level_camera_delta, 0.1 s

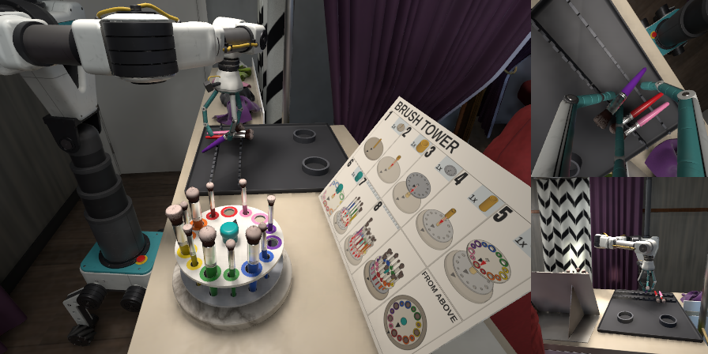R -121 400 839, -8 100 -1, -42 -3 91, 42, tips 0 -15 199, 46 26 199, -13 8 199. Base. Camera 466, 0 56 83, 100 0 0

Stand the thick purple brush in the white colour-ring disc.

R481477499500500505492t500500500i489494500m501499500 B500500500
